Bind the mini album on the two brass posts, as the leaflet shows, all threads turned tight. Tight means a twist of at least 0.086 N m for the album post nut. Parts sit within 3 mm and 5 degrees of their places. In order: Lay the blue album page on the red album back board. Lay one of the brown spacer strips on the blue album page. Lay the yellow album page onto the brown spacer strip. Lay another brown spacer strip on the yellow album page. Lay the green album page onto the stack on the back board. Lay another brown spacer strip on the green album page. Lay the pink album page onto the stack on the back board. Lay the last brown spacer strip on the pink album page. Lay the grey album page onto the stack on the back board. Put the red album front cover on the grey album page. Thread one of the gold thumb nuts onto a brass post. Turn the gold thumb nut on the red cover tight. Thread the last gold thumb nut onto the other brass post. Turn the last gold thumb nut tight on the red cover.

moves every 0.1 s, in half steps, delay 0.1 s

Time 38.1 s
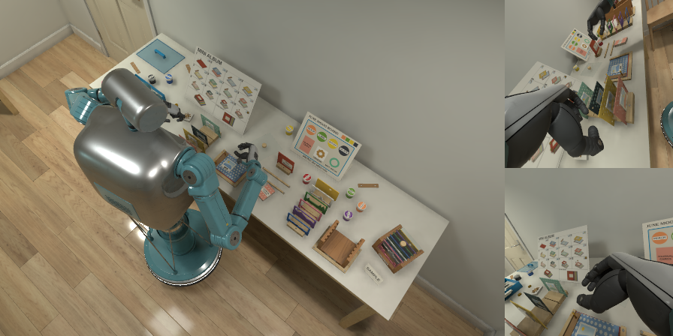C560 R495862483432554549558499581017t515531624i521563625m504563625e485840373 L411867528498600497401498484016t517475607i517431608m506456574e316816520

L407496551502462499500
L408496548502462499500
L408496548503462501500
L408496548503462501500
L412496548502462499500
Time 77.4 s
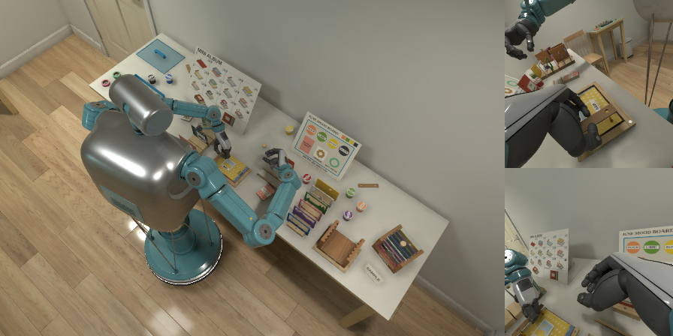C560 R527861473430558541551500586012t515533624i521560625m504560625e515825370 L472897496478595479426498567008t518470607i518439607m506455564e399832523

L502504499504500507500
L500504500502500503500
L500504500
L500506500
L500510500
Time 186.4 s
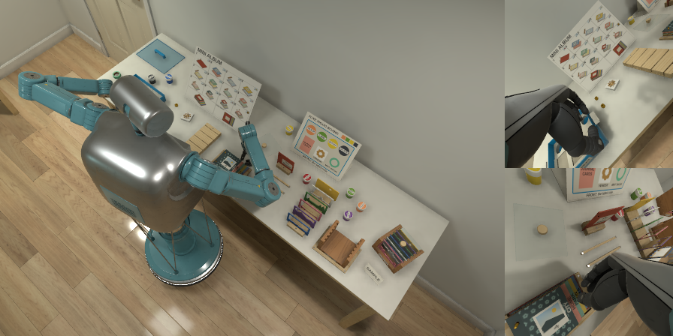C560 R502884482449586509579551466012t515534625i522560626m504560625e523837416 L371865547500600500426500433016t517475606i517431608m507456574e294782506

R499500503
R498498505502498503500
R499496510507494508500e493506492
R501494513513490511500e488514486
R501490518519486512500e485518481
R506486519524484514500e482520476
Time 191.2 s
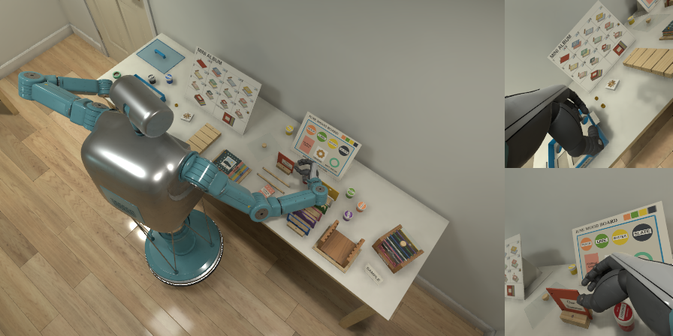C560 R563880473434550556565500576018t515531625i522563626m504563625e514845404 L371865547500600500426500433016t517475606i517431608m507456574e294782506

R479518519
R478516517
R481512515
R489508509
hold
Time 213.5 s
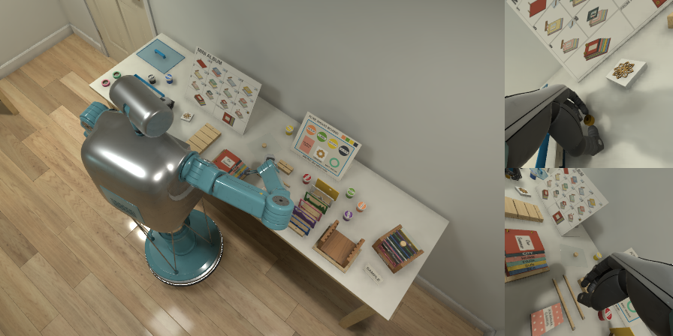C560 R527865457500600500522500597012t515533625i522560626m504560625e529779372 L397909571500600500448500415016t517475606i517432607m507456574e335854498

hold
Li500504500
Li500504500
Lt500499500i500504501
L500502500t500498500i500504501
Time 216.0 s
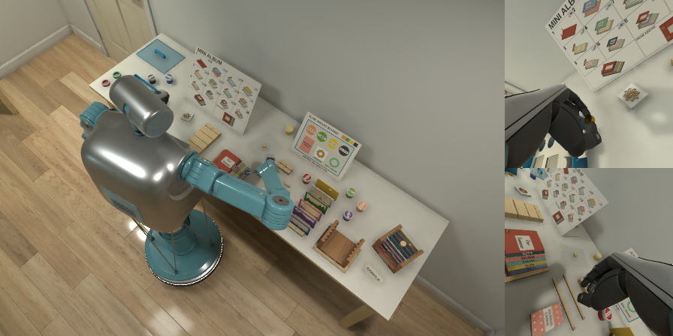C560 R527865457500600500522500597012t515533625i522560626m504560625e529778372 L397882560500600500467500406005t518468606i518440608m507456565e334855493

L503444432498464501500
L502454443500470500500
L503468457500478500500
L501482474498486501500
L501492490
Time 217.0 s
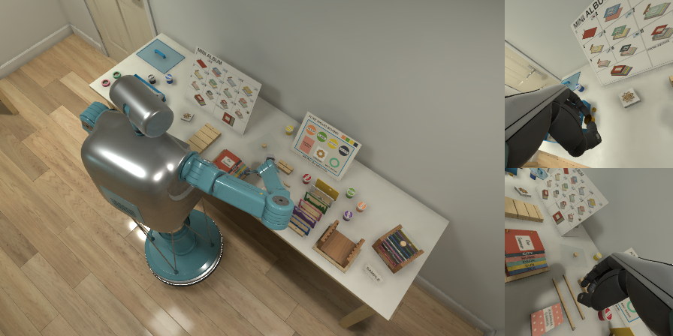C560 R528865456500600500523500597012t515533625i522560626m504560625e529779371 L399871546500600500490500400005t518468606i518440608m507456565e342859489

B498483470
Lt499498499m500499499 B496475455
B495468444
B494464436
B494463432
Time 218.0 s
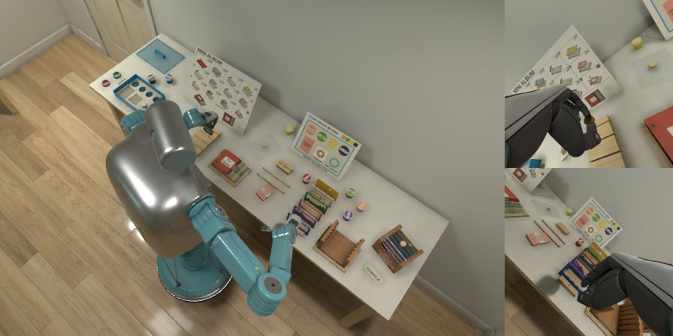C560 R549865382500600500560500580012t515533625i522560626m504560625e517778303 L467871515500600500451500413005t518467606i518440608m507455564e392859486

L499500503499500498500 B499492486
hold
hold
hold
L499500498
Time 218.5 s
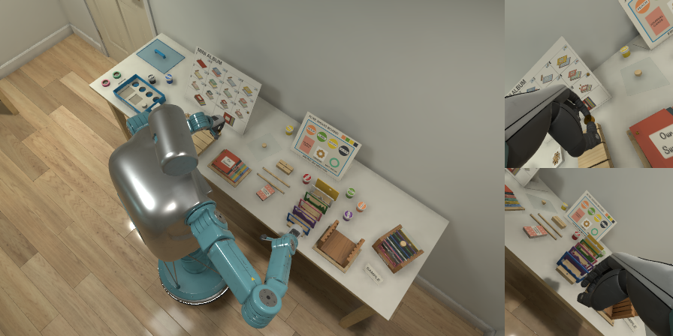C560 R549865378500600500562500579012t515533625i522560626m504560625e515779300 L470871513500600500449500414005t518467606i518440608m507455564e395859485

hold
hold
L503512494500492500500
L509526483500482500500
L514540476500472500500
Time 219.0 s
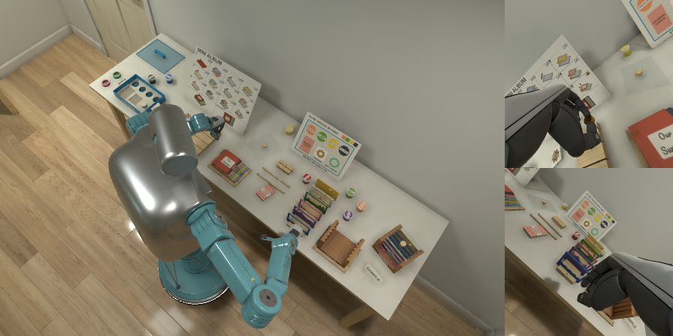C560 R549865377500600500562500579012t515533625i522560626m504560625e515779299 L471874511501600500455500411005t517467606i518440608m507455564e396860482

L518548471500464500500
L519554469500462500500
L518558467501462502500
L515564471501468502500
L511564480500476500500
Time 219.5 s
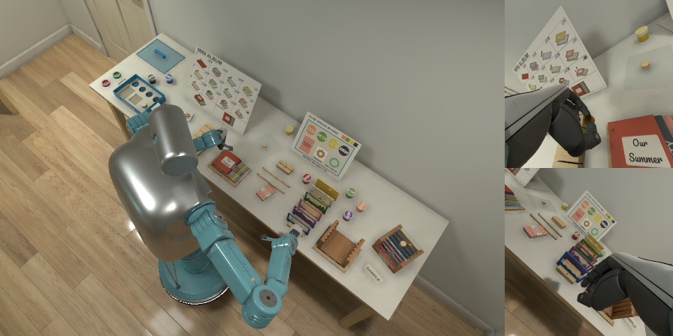C560 R549865377500600500562500579012t515533625i522560626m504560625e515779299 L476888503500600500486500401005t517467606i518440608m507455564e404863468

L506558490500486500500e500502484
L502544496500494500500
L500524500
L500508500
hold
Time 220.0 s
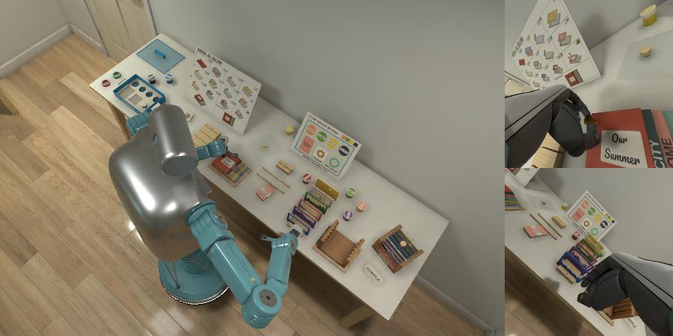C560 R549865377500600500562500579012t515533625i522560626m504560625e515779299 L477898502500600500492500400005t517467606i518440608m507455564e403864466

hold
L500502500
L499506503e496498509
L499510503e495498515
L501512502e495498515
L500510500e496500514
L500508500e497500511
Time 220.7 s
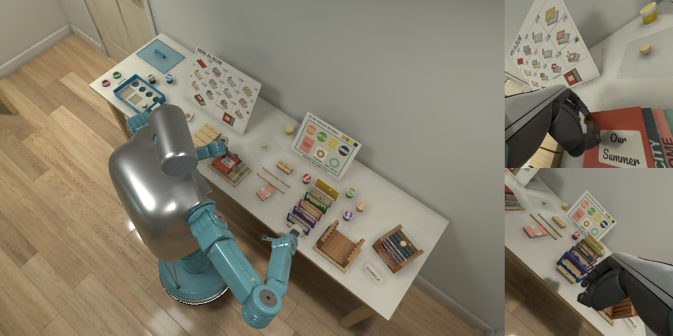C560 R549865377500600500562500579012t515533625i522560626m504560625e515779299 L477900502500600500492500400005t517467606i518440608m507455564e402863468

L500510500e497500506
R500500500 L500500500
hold
hold
hold
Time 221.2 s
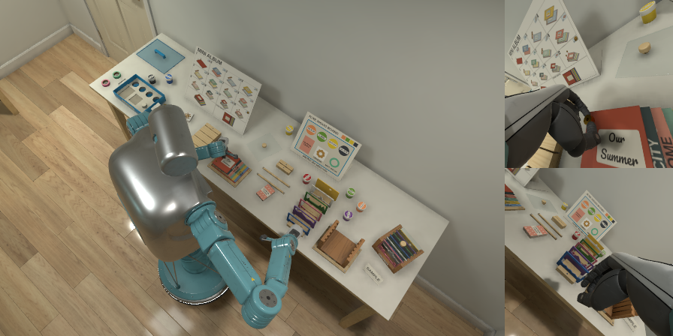C560 R549865377500600500562500579012t515533625i522560626m504560625e515779299 L477901502500600500492500400005t517467606i518440608m507455564e402863469

hold
hold
L500500500500520500500e477496524
L501500502500546500500t500496498i501506497
L499500503499574498500t500495498m500500499
L501500502499592498500i502507497e423462595
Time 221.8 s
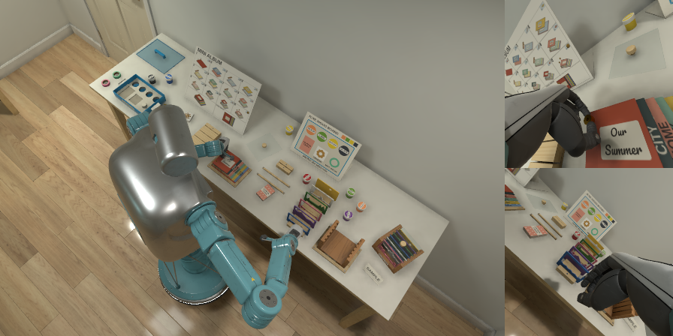C560 R549865377500600500562500579012t515533625i522560626m504560625e515779299 L477901503500600500463500407005t518467606i518440608m507455564e394861478

L501500502500602500500i501507497m500500499
L503500501500606500500
L503500501499608498500
L503500498497606499500
L502502499498604501500
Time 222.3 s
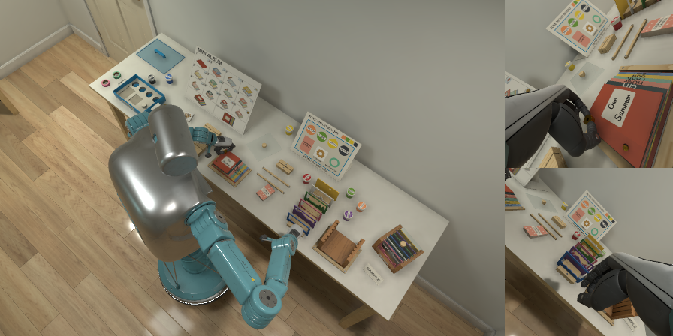C560 R549865377500600500562500579012t515533625i522560626m504560625e515779299 L477901502500600500403500477005t517468606i518440608m507455563e382843508

L502502499498602501500
L500500500499596498500
L501500502499592498500e556444558
L501502502500594500500
L503500501500598500500
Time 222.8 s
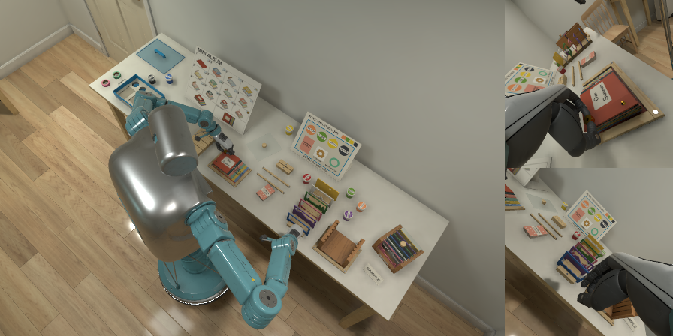C560 R549865377500600500562500579012t515533625i522560626m504560625e515779299 L478901502500600500421499561005t518468606i518440608m507455563e394828525

L503500498498602501500
L502500496498604501500
L502500496500606500500
L500500496500608500500
L500500496500608500500
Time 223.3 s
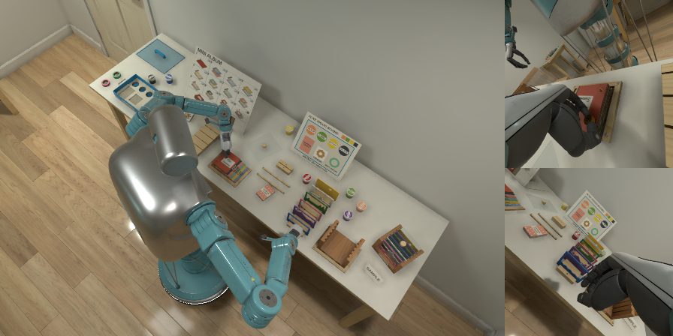C560 R549865377500600500562500579012t515533625i522560626m504560625e515779299 L478901502500600500503500600005t518468607i518440608m507455563e416831524

L500500496501606502500e593492482
L500500496501606502500
L499500498501606502500
L499500498500598500500
L499500498500582500500
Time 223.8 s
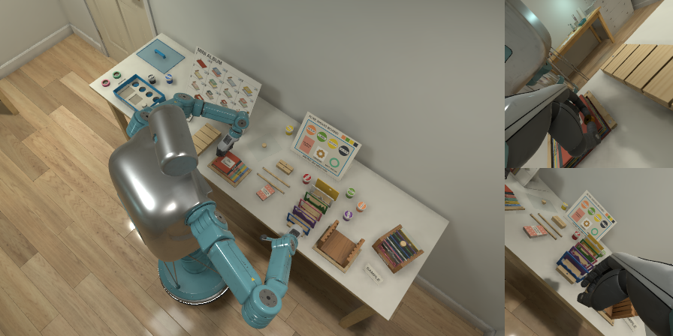C560 R549865377500600500562500579012t515533625i522560626m504560625e515779299 L477901501500600500582500557005t518468607i518440608m507455563e435829519

L499500498501556502500
L500500500501526502500
hold
hold
Lt499496498i501505498
Lt500499499i500502499
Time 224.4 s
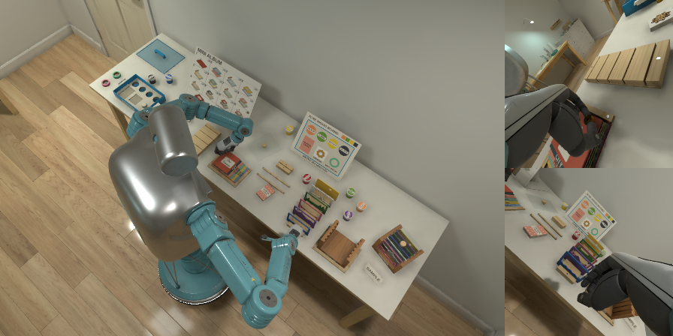C560 R549865377500600500562500579012t515533625i522560626m504560625e515779299 L477901501499600500594501534005t518468607i518440608m507455563e438828517

Lt500501500i500499500
Lt500502500
Lt500503501i500498500
Lt500503501i500498500
Lt500502500i500498500
Lt500500499i499498499m500501503
L500500500500496500500m500501506
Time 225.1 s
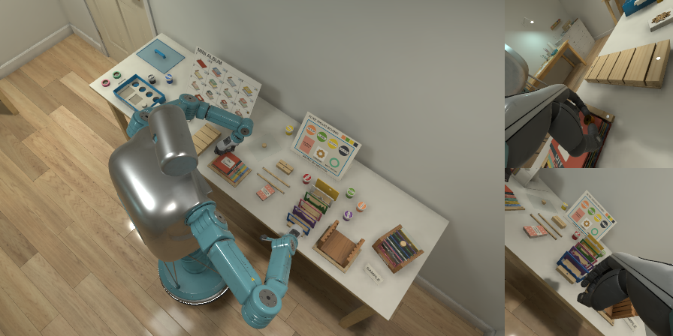C560 R549865377500600500562500579012t515533625i522560626m504560625e515779299 L477901501499600500594501534010t518471607i518437608m507455563e438828517

L502500499502478499500i500499500m500501507
L502500499500454500500m499500506
L500500500500426500500m499500505e466502517
L501500502500404500500
L503500501499394498500m500500502
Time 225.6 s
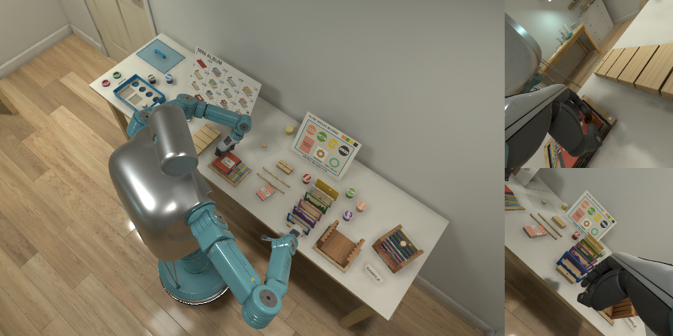C560 R549865377500600500562500579012t515533625i522560626m504560625e515779299 L477901501500600501572500569010t518471606i518436608m506457573e431829520

L501500502499392498500
L502500503500390500500
L500500504500390500500e405496519
L499500503499392498500
L499498503499392498500
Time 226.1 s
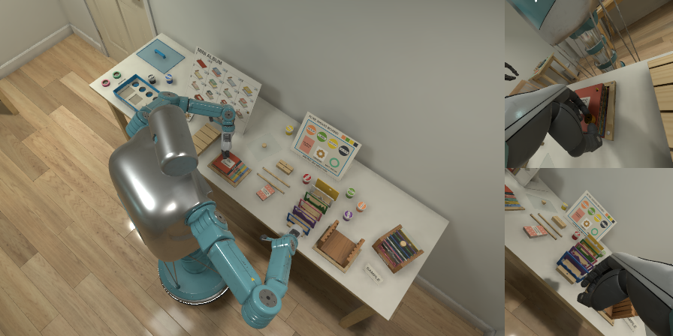C560 R549865377500600500562500579012t515533625i522560626m504560625e515779299 L478901502499600501480499598010t518471606i518435608m506457574e408830525

L499500503499396498500
L498500501500400500500
L497500499502406499500
L499500498501412497500e447510480
L498500497499414498500
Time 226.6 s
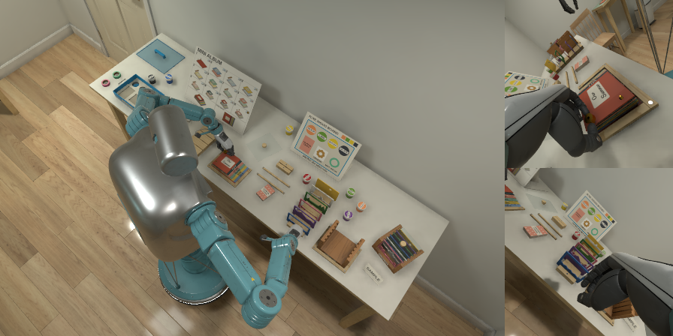C560 R549865377500600500562500579012t515533625i522560626m504560625e515778299 L477901503499600501410499544010t518471606i518435608m506457574e390828524

L499500498499412498500
L500500500499406498500
L499500503500398500500
L498500504503392501500
L498500501503390501500
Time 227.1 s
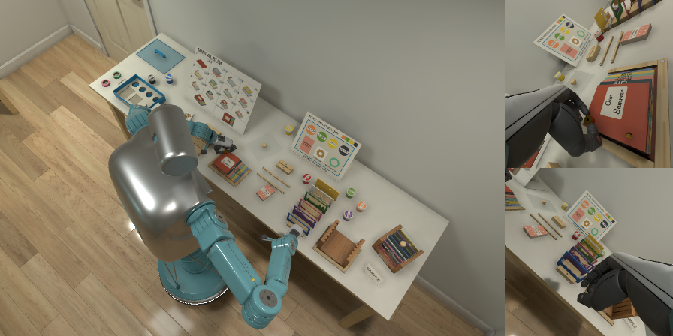C560 R549865377500600500562500579012t515533625i522560626m504560625e515779299 L477900502500600499408500461010t518471606i518435608m506457574e384846505

L497500499503390501500
L496502498501388502500
L498502497501390502500e584554397
L500502496501406502500
L502500495501426502500
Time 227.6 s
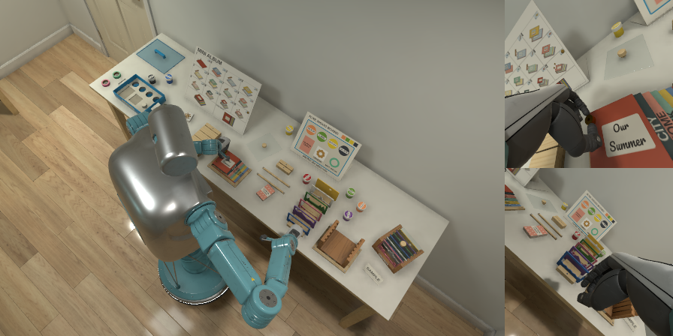C560 R549865377500600500562500579012t515533625i522560626m504560625e515779299 L477900503501600500482500402010t517471606i518435608m506457574e400862478

L502500495499456503500
hold
hold
hold
Lt500498500i500502500
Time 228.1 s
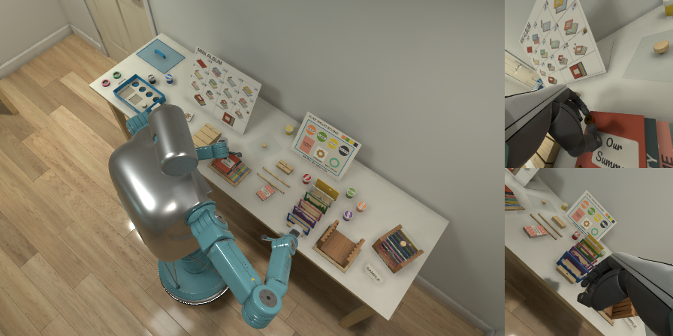C560 R549865377500600500562500579012t515533625i522560626m504560625e515779299 L477900502500600500509500400010t517471606i518435608m506457574e406863473

Lt500495500i500505500
hold
Lt500498500i501505500
Lt500500499i500502498
Lt501497498i501504497m500500498
L500500500500502500500t501495497i501506496m500500497
L500500500500520500500m500500497
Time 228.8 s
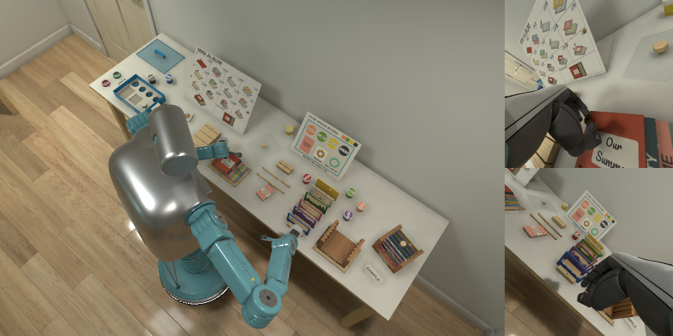C560 R549865377500600500562500579012t515533625i522560626m504560625e515779299 L477901502500600500508500400005t518468606i518439607m506457572e406863474

L500500500500544500500t500494498i501506498m500500497
L501500502500572500500m500500497e434480563
L502500503500596500500m500500497
L501500502500606500500m500500497
L501500502499610498500e431434610
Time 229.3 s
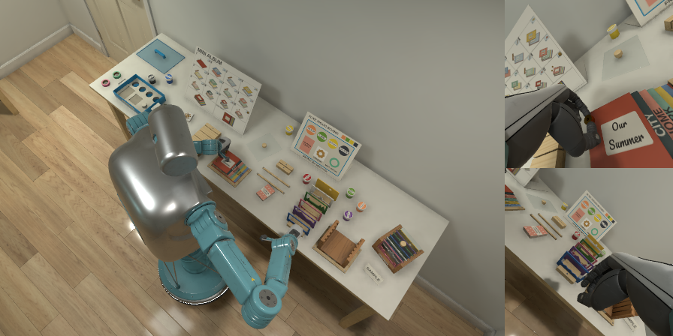C560 R549865377500600500562500579012t515533625i522560626m504560625e515778299 L477901502500600501443500418005t518468606i518439608m506457567e390856491

L503500501497610499500i501506497m500500497
L503500501498610501500
L503500498498608501500
L503500498497604499500t501494497m500499498
L503500501497596499500
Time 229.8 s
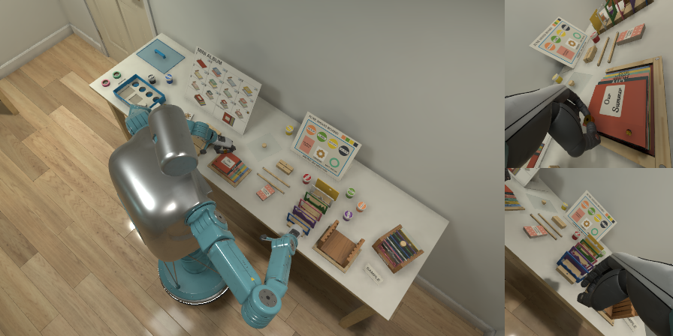C560 R549865377500600500562500579012t515533625i522560626m504560625e515779299 L477901502499600500400499504005t517468606i518440608m506456564e385834518

L504500500499588498500e552430563
L503500501500584500500e561442551
L503500501500584500500
L504500500498584501500
L502500496498592501500
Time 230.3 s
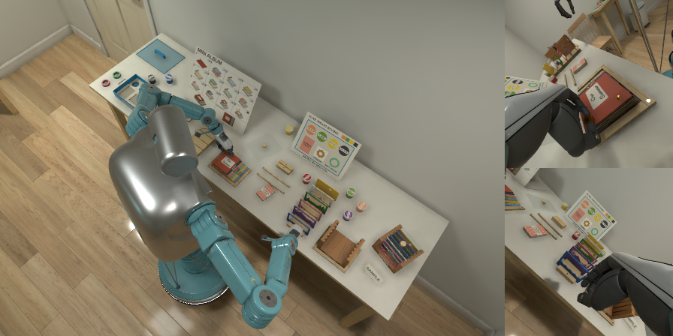C560 R549865377500600500562500579012t515533625i522560626m504560625e515779299 L478901502500600500432500573005t518468606i518439608m506455563e399824528

L502500495500602500500
L502500495500608500500
L502500495499612503500
L502500495499612503500e602500481
L499500494501612502500
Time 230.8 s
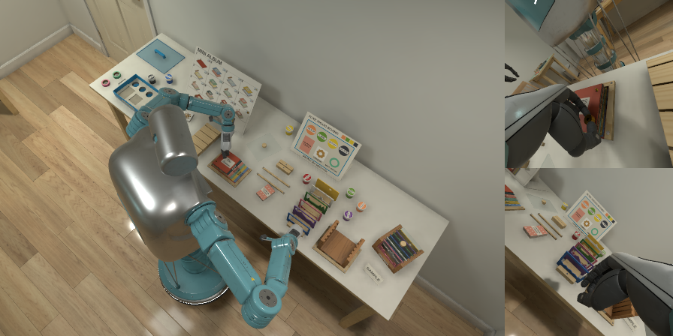C560 R549865377500600500562500579012t515533625i522560626m504560625e515779299 L478901502500600499521500598005t518468606i518440608m506456563e422827525

L500498496501610502500
L498498497501610502500
L499498498503600501500
L499498498503582501500e544490484
L499500498501554502500
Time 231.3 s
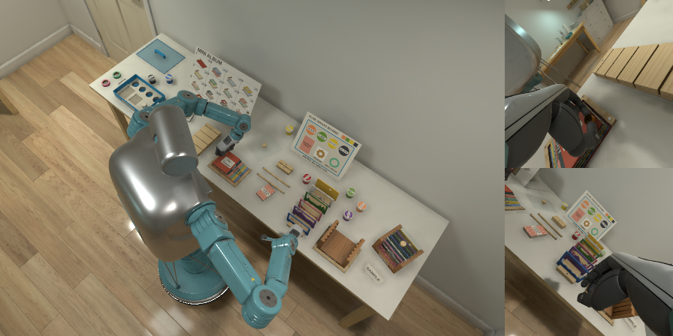C560 R549865377500600500562500579012t515533625i522560626m504560625e515779299 L477901501500600500590500543005t518467606i518440608m506455563e438825520

L500500500501524502500
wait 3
Lt500497499i500503499
Lt500501500i500500501
Li500499500
Lt500502500i500498499
Lt500503500i500498499
Lt500502500
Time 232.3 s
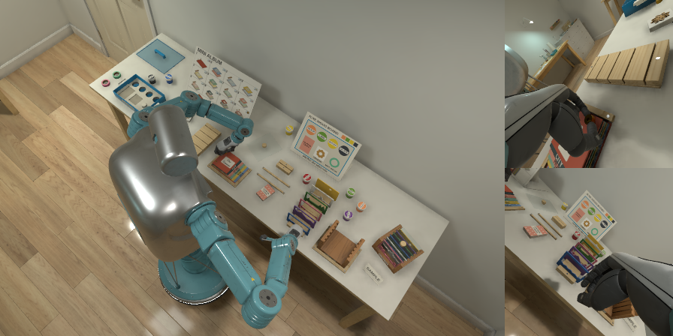C560 R549865377500600500562500579012t515533625i522560626m504560625e515779299 L477901501500600500594500534008t518469606i518438608m506456563e440825519

Li500498500m500500501
Lm500501505
L500500500500486500500m500502507
L502500499500466500500m500501507
L500500500500438500500m500500506
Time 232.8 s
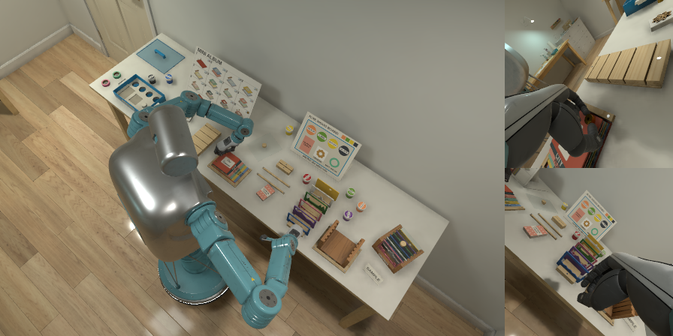C560 R549865377500600500562500579012t515533625i522560626m504560625e515779299 L477901501500600500592500540010t518471606i518435608m506457569e439826519

L500500500500410500500m500499504
L501500502500394500500e436504525
L502500503500392500500
L502500503499392498500
L501500502499392498500
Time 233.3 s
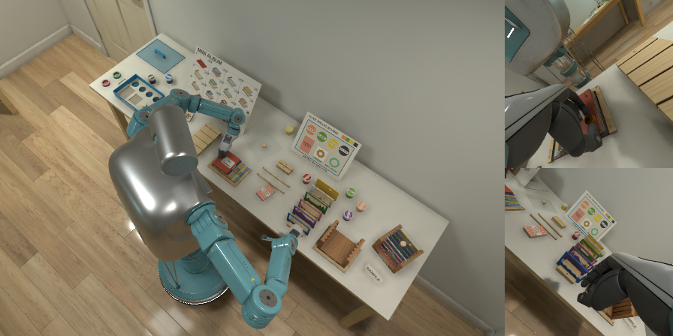C560 R549865377500600500562500579012t515533625i522560626m504560625e515779299 L478901501499600500529500596010t518471606i518435608m506456574e422827525

L499500503500392500500
L499500503500392500500e405484515
L499500503501396497500
L498500501501402497500
L497500499499408498500m500500501e435496495
